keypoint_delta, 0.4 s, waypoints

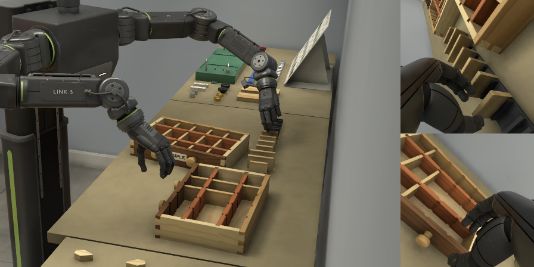R -80 583 1213, 0 100 0, 97 0 -24, 39, tips 13 14 104, 18 65 106, 3 65 105, -10 65 103, -23 67 91. L 248 656 1704, 33 94 -8, 23 0 97, 27, tips 12 -20 104, 20 -60 105, 6 -59 105, -8 -34 56, -18 -33 50. Base. Camera 720, 2 38 93, 100 -4 0

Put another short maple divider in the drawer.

R500489501504500498496500500t500500500i500500500m500499500r500500500 L500524500498500489503500510t500494500i500506500m500507500r500500499l500500500 B500500500
